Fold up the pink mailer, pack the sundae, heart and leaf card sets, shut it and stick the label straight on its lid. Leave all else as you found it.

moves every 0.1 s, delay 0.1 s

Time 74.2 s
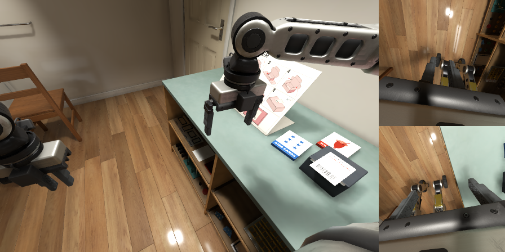C544 R518573326500600499591500542110e589522318 L414595287500600500591500542026e379517228 E477544

E357500
E376500
E404500
E438500
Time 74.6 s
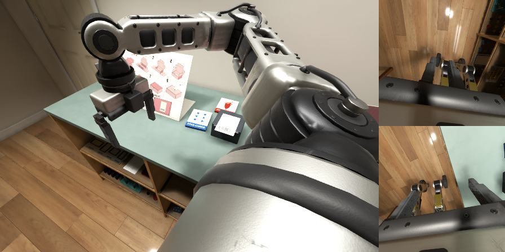C544 R458573318500600499549500587110e521522353 L398595225500600500549500587026e403517157 E441544

hold
hold
hold
hold
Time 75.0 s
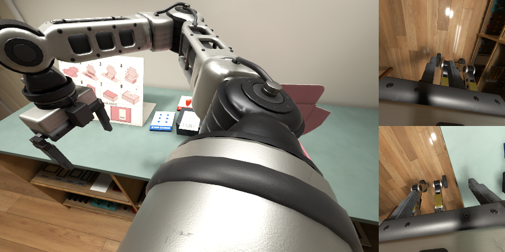C544 R440573307500600499530500596110e494522354 L401595203500600500530500595026e421517138 E429544

hold
hold
R502502507500502500500
R505505516501505500500
R510509531501510501500
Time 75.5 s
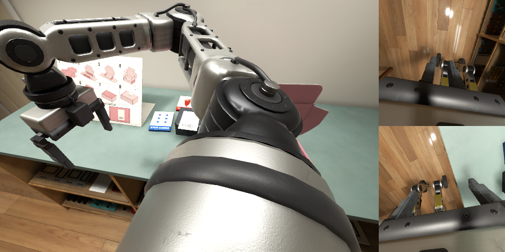C544 R441574310500600500532500595110e497523355 L401595203500600500530500596026e421517137 E429544

R514513543502514501500
R517516551502517501500
R518516554502518501500
R518516556502518501500
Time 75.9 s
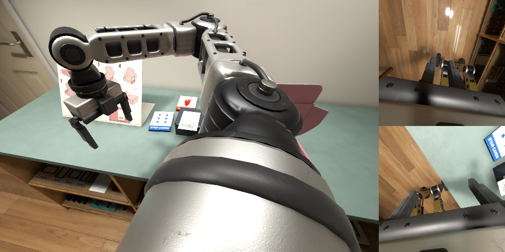C544 R446579327499600502551499586110e509527358 L401595203500600501530499596026e421517137 E429544

R518516556503518501500
R518517555503518501500
R519517555503518501500
R521516555503518502500
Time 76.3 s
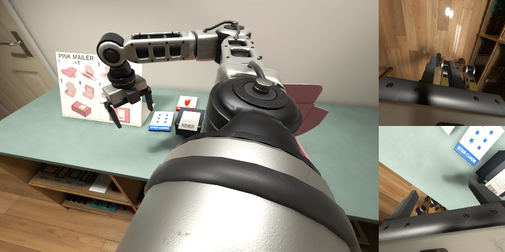C544 R455587355498600506574497567110e527532357 L401595203500600501529499596026e421517137 E429544

R523516554503518502500
R526517553502518501500
R528517551502519501500
R531517549503519501500
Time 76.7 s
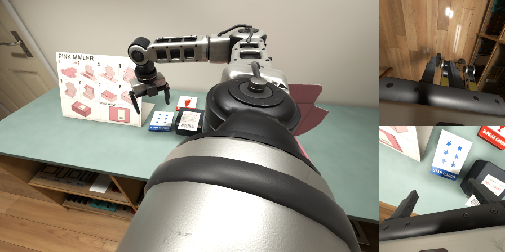C544 R465594378499600509590497544110e536533355 L401595203500600501529500596026e421517137 E429544

R533516548503518501500
R534516548503518501500
R534516548503518502500
R534516547503518502500
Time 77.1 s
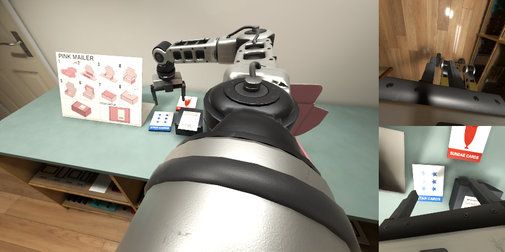C544 R477601396500599513598498521110e539533354 L401595203500600501529500596026e421517137 E429544

R534516547503518501500
R532516545502517501500
R529514540502515501500
R521510529502511501500
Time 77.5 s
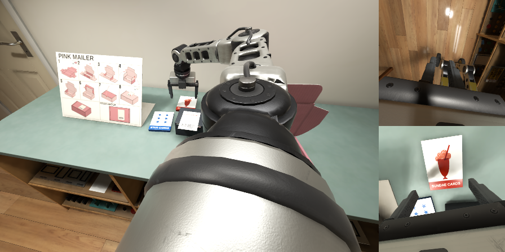C544 R493608418502599516600499492110e535533355 L401595203500600500530500596026e421517137 E429544

R512506518502507501500
R505503509501503500500
hold
R499500500
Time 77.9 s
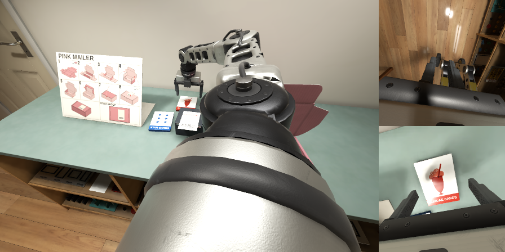C544 R496610423502599517599500486110e532534356 L401595203500600500529500596026e421517137 E429544

hold
R499500500
R498505500
R496511500
R494519500
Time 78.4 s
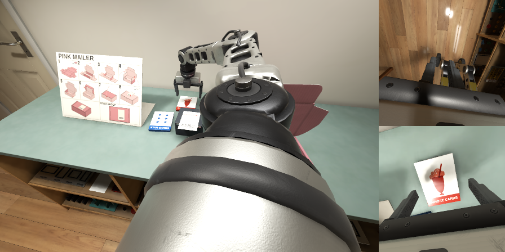C544 R496611423502598517599500486110e532534356 L401595203500600500529500596026e421517137 E429544

R492525501500499500500
R495524501
R499520500
R500514500
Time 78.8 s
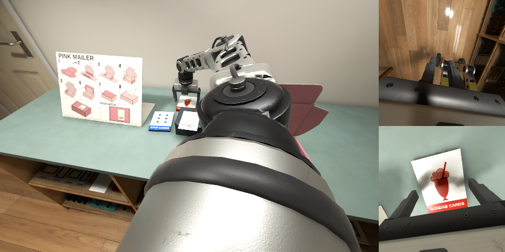C544 R494622424502599517599500487110e525538357 L401595203500600500530500596026e421517137 E429544

R499509500
R500504500
R501501500500500500476
hold
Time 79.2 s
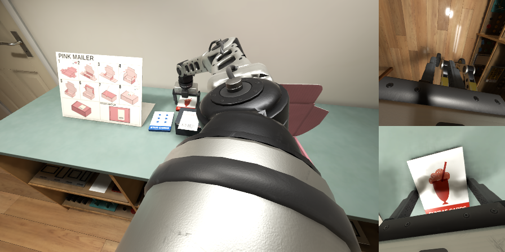C544 R494624424502599517599500487099e524539357 L401595203500600500530500596026e421517137 E429544

R500500500
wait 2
R500496500
R500491500
R500482500
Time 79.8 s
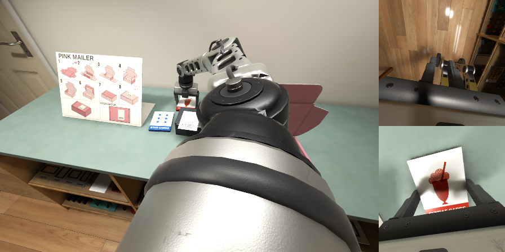C544 R494624424502599517599500487098e524539357 L401595203500600500529500596026e421517137 E429544

R498474499500499500500
R487469491500495500500
R476468482500490500500
R468465474500486500500
